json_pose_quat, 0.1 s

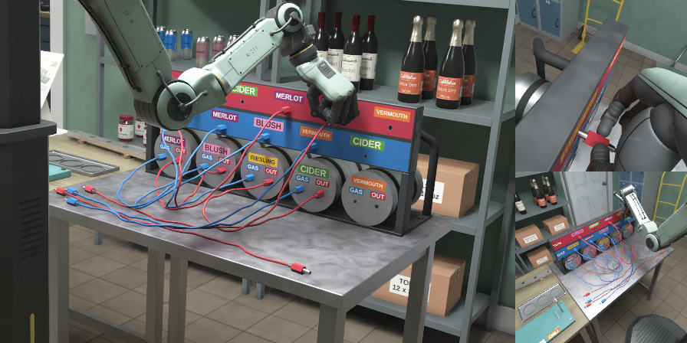R 662 -235 237, 32 14 -94, 2 -99 -14, 2, tips 22 40 129, 26 69 131, 8 54 75, -13 52 67. Base. Camera -860 -985 558, 82 51 -25, 54 -84 7
{"arm": {"position": [0.662, -0.235, 0.237], "rotation": [0.069, -0.984, 0.001, -0.163], "gripper": 0.002, "thumb": [0.022, 0.040, 0.129], "index": [0.026, 0.069, 0.131], "middle": [0.008, 0.054, 0.075], "ring": [-0.013, 0.052, 0.067]}, "base": [0.000, 0.000, 0.000]}

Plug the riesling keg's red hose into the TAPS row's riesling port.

{"arm": {"position": [0.666, -0.234, 0.240], "rotation": [0.069, -0.981, 0.008, -0.179], "gripper": 0.000, "thumb": [0.025, 0.057, 0.120], "index": [0.027, 0.054, 0.123], "middle": [0.008, 0.054, 0.076]}}
